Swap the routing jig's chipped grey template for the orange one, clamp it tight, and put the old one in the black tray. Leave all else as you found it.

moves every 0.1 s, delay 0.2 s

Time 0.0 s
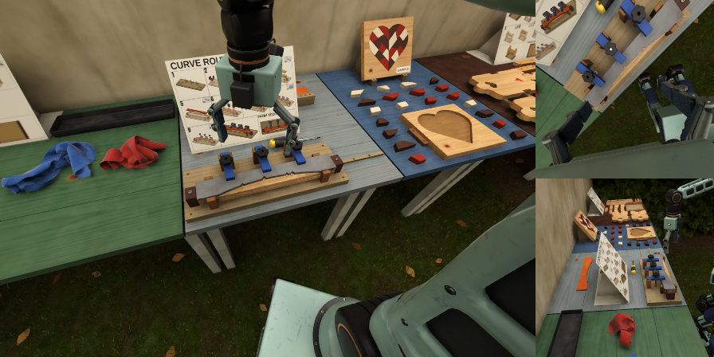C553 R495581337500600501596500474138e536498261

hold
R500498500
R500494500e500494500
R500488500e500487500
R500482500e500481500
R500477500e500479500
R500475500e500479500
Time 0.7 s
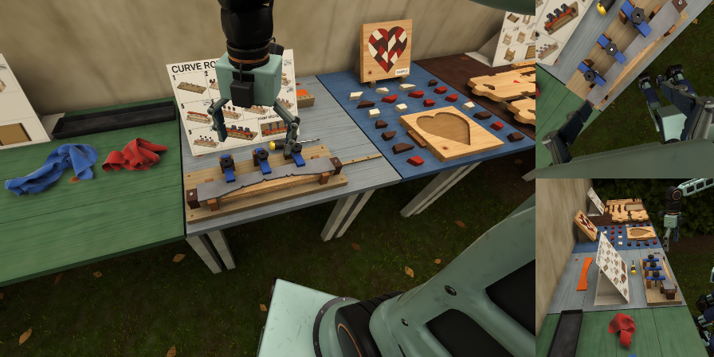C553 R495581337500600501596500474138e536499261

R500476500e500480500
R500478500e500480500
R500480500e500480500
R500482500e500480500
R500481500e500480500
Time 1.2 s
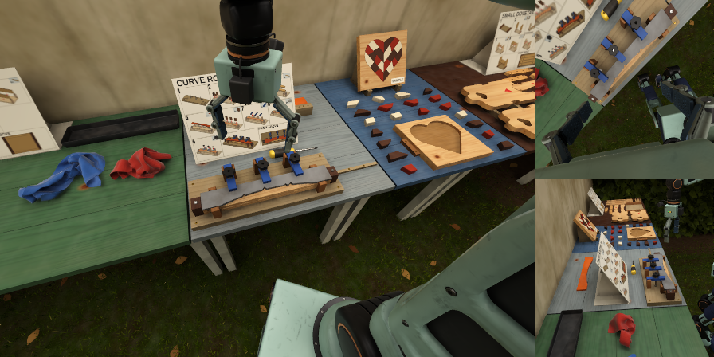C553 R495579337500600501596500474138e536499261

R500480500e500480500
R500480500e500480500
R500480500e500480500
R500481500e500480500
R500481500e500480500
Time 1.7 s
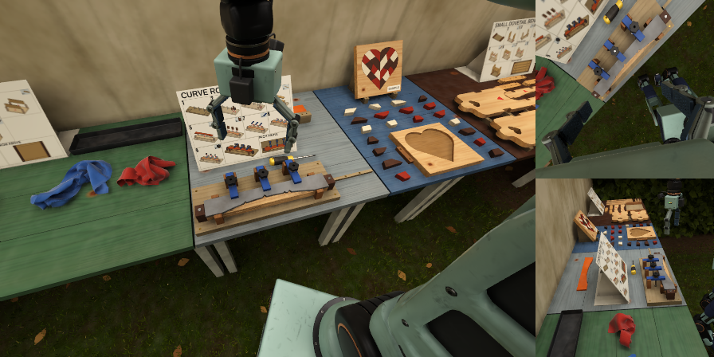C553 R495579337500600501596500474138e536498261

R500480500e500480500
R500481500e500480500
R500483500e500480500
R500485500e500480501
R500491500e500486501
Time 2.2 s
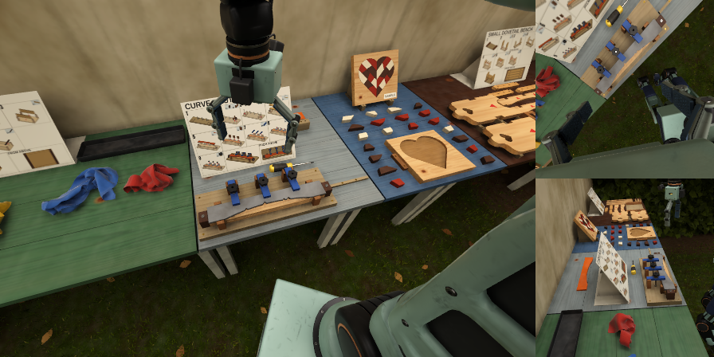C553 R495580337500600501596500474138e536498261

hold
hold
R500499500
hold
hold
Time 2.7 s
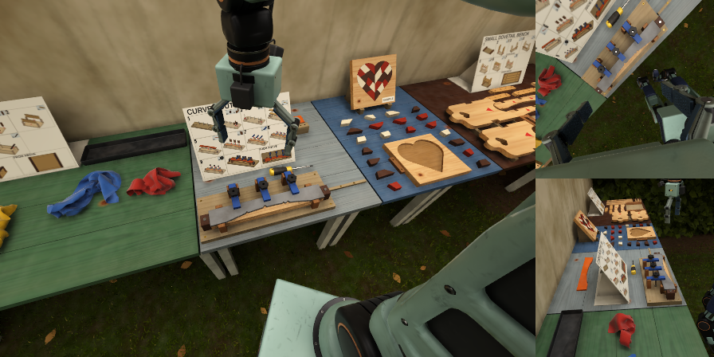C553 R495581337500600501596500474138e536498261

hold
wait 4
R500499500e504499502
Re505500502
hold
hold
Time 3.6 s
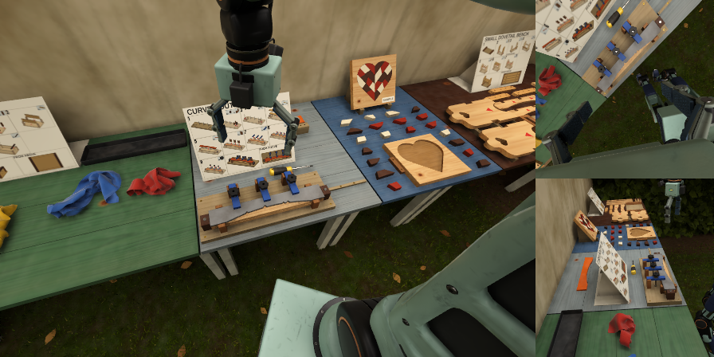C553 R495581337500600501596500474138e537498262

hold
hold
hold
B499502503
B496507514
B491514529
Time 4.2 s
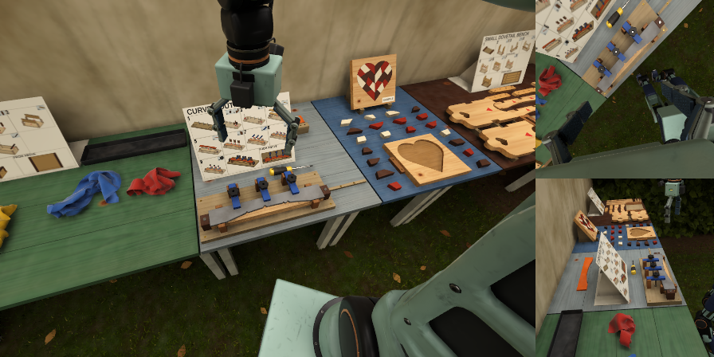C553 R495581337500600501596500474138e537498262

B486521544
B481526556
B479529562
B479530564
B480529562
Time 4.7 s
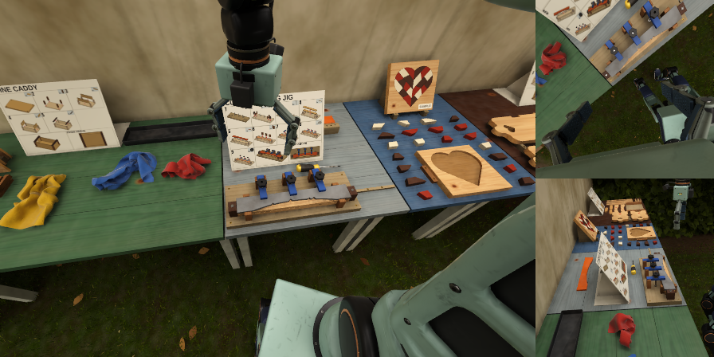C553 R495581337500600501596500474138e538498262

B482526556
B486520544
B490514530
B496506514
hold
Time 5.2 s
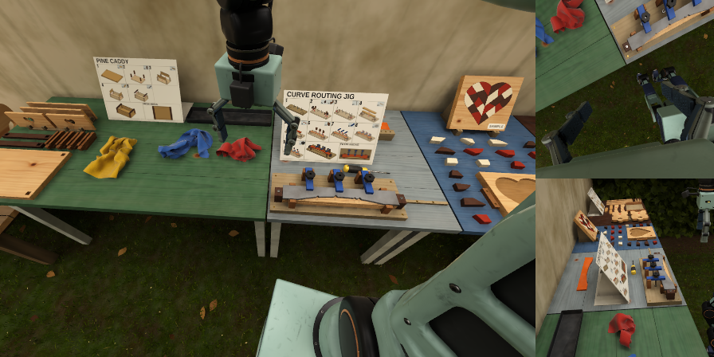C553 R495581337501600501596500474138e538498262

hold
hold
hold
hold
hold
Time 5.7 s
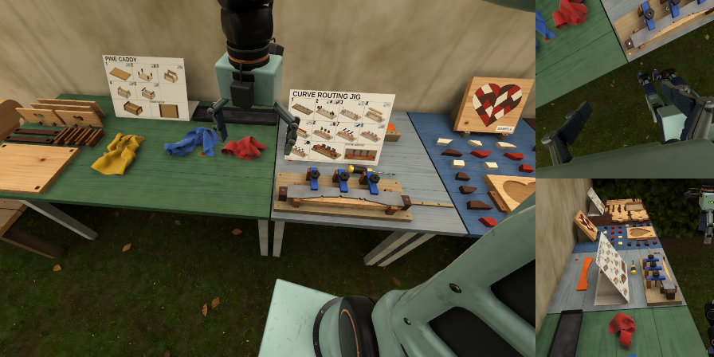C553 R495581337500600501596500474138e538498262

R505500503500506500460
R510500507500513500460
R518500513500523500460
R526500517500532500460
R534500522500542500460
R539500526500549500460
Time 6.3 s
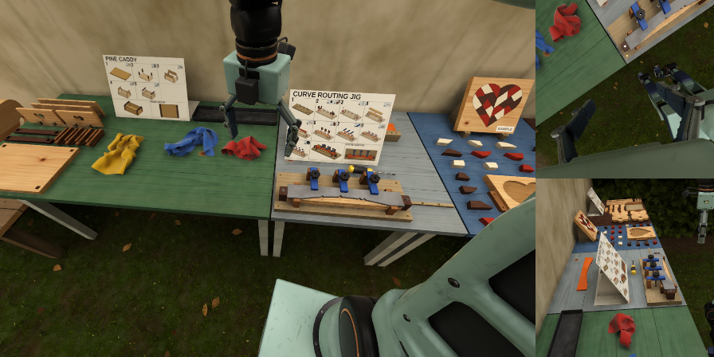C553 R501581342500600501586500449112e539498264

R542501529500553500460
R542501529500554500470
R542500529500554500500
R543500529500554499500
R542501528500553499500
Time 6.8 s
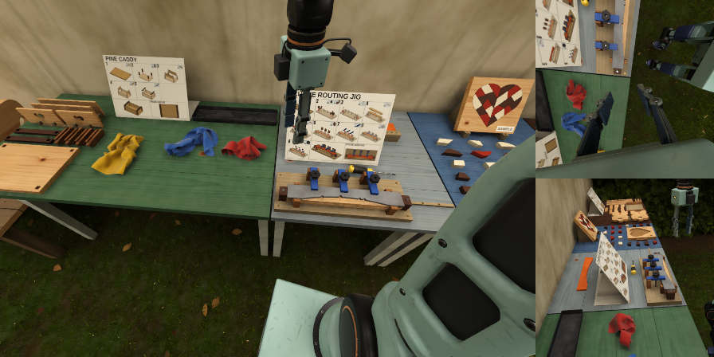C553 R520581354500600500518500402047e541500270

R541501528501553499500
R537502525501547500500
R531505520500539500500
R522516514500528499500
R513527509501518499500
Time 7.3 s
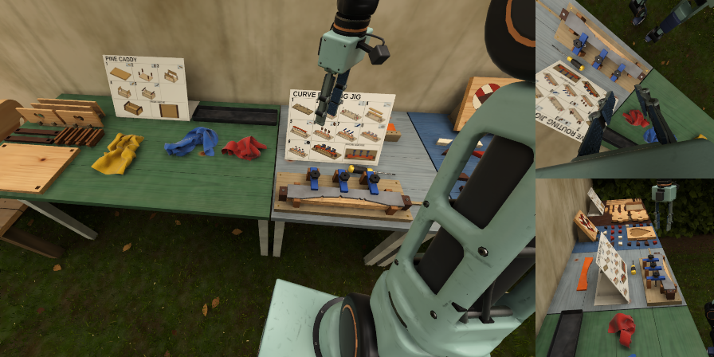C553 R543581370499600500428500431046e545504283

R506533504501509499500
R502533501
R500533500
R499533500500500500500e505504507
R500534500
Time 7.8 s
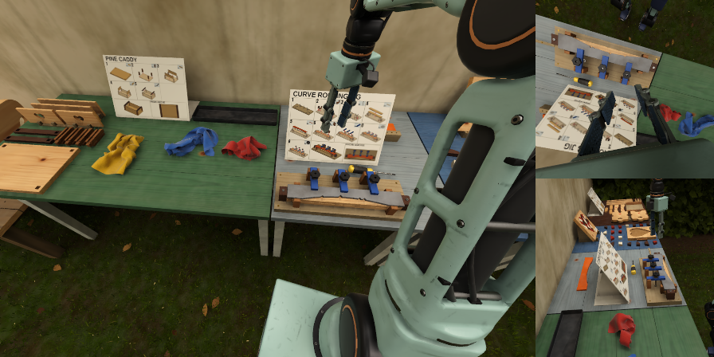C553 R550595374500600500410500457046e547506289

R500533500
R499533500
R500533500
R500534500
R500533499
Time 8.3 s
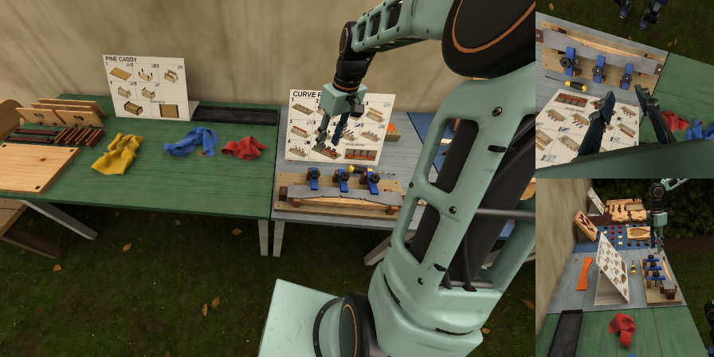C553 R550616374500600500410500457046e549510296

R500532499
R500532500
R500527500
R500521499
R500511500
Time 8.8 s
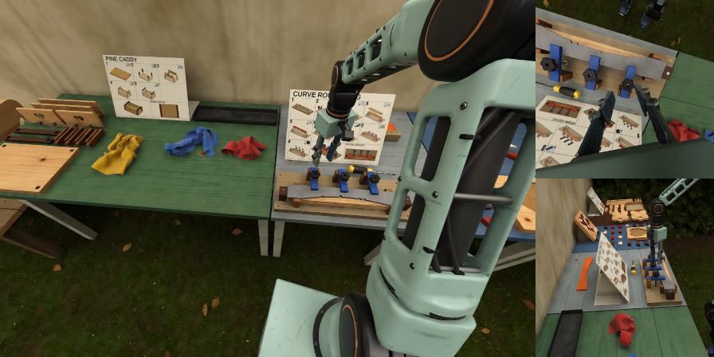C553 R550634374500600500410500457046e549515303

hold
hold
hold
hold
R497504501500491500500
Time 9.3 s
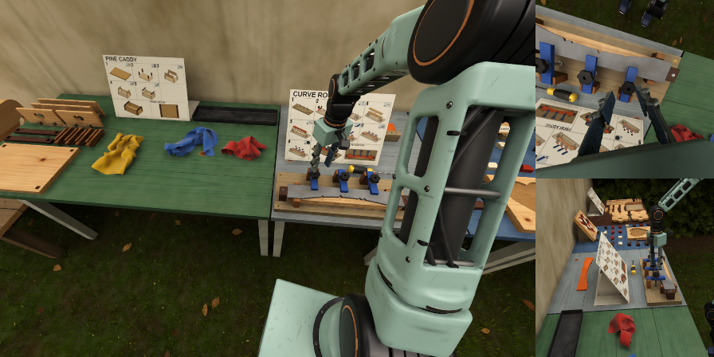C553 R550638374500600500410500457046e549516304

R495509501501483500500
R494516501501481500500
R495522501500483500500e508510511
R497521501500490500500
R500516500
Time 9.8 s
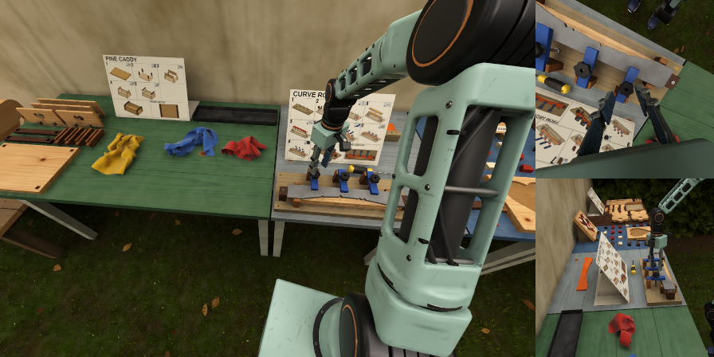C553 R548642375500600501420501440046e550518306

R500513499
R500512500
R500507501
R500502500
hold
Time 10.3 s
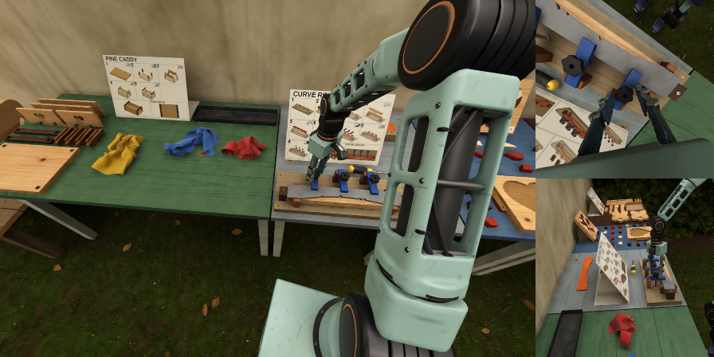C553 R547652375500600501426501433046e552522311

hold
hold
hold
R500500500500494500478
R500500500500484500500
R500500500500467500500
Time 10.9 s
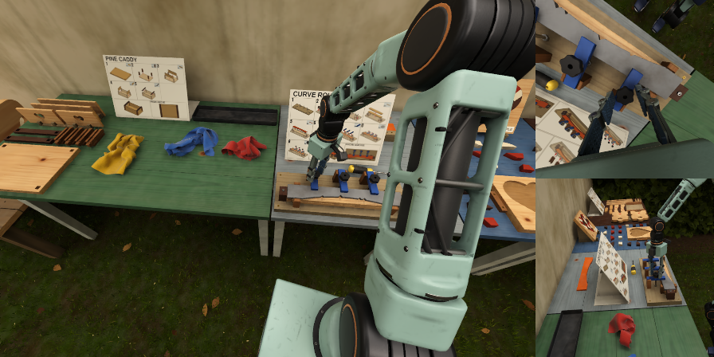C553 R547652375500600501427501432046e552522311

R500500500500450500500
R499500500500443501500
R499499500500442501500e523505499
R499499500501441500500
R499499500501442501500
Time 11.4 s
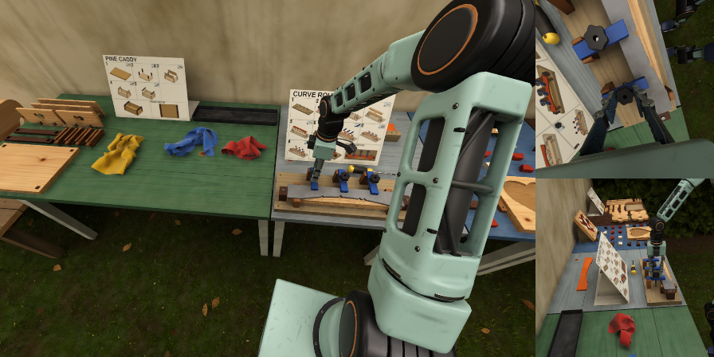C553 R547652375500600501487501401035e558523311

R499499500501442501500e523508499
R499499500501442501500
R499499500501441501500
R499499500501442501500e523510498
R499499500501441501500
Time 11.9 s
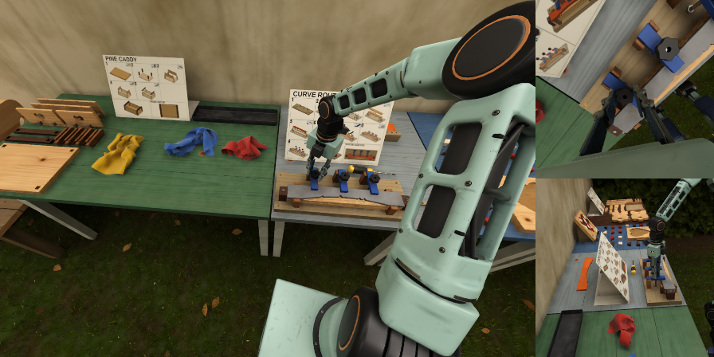C553 R547652375501600500589499454035e571528310

R499498500501442501500
R499498500501442501500e522513498
R499498500500441501500
R499498500501441501500
R500498500501442501500e520515499
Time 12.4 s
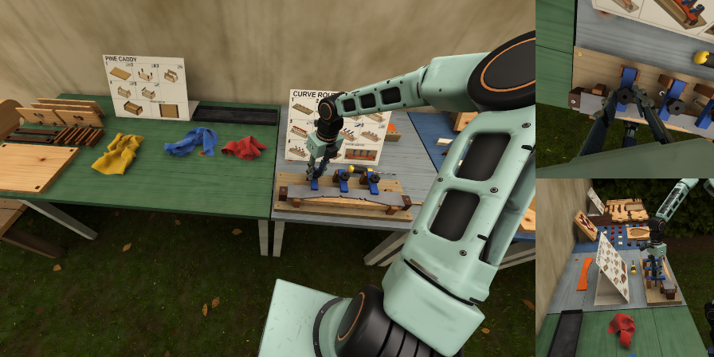C553 R547652375501600501586499551035e580533310

R500498500501442501500
R500498501501441501500
R500497501501441500500e516516499
R500497501502442500500
R500497501502441501500
